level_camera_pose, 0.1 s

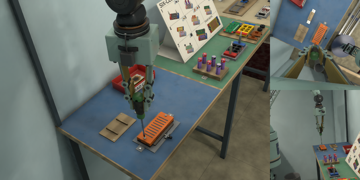R -33 570 641, 1 100 0, 95 -1 -31, 30. Base. Camera 771, -5 63 77, 100 8 0
R492642410501600500595499469030 B500500500

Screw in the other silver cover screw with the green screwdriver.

R492642410501600499600499504000
